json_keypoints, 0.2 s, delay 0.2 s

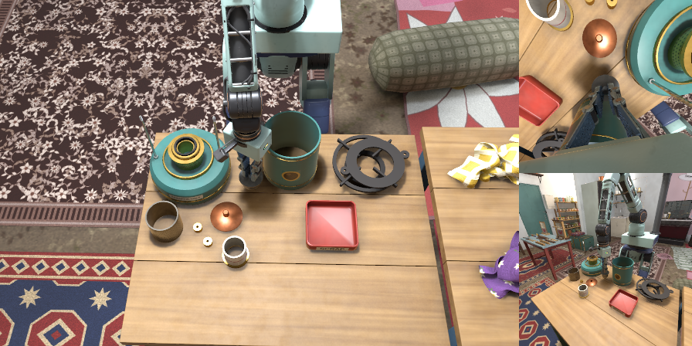R 416 -63 99, -1 0 -100, -48 -88 0, 12. Base. Camera 1042 11 1134, -51 -4 -86, -4 100 -3
{"arm": {"points": [417.5, -63.3, 219.0, 424.3, -49.1, 98.9, 408.6, -77.5, 99.0]}, "base": [0.0, 0.0, 0.000]}

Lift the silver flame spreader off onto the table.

{"arm": {"points": [417.0, -62.6, 187.3, 421.3, -54.1, 67.2, 411.7, -71.6, 67.3]}, "base": [-0.1, -0.1, 0.000]}
